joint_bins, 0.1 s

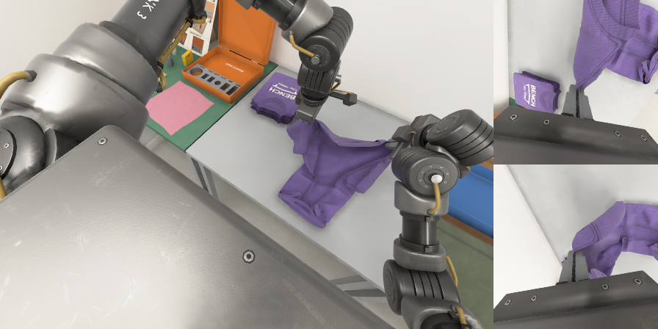R joints 35 -4 -32 104 44 -106 -100, 609 -67 253, 50 25 -83, -86 1 -51, 2. L joints 107 17 -126 100 -54 -8 -95, 593 158 220, 32 0 -95, -95 -7 -32, 2. Torso joints 837. Base. Camera 105 40 717, 42 31 -86, 59 -81 0

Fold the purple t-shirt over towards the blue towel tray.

128 128 129 127 128 128 127 1 127 129 131 127 126 127 121 0 127 128 128 128
